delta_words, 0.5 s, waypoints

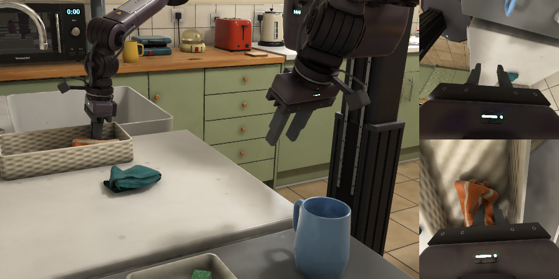R -293 385 1091, -13 99 -4, -43 -2 90, 19. L 131 237 729, -24 90 37, -83 0 -55, 37. Base. Camera 1258, 1 32 95, 100 -2 0

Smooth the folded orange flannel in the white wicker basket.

R left 2 down 2 away 4 tipaway 1 tipleft 1 close 1 L right 0 B500500500
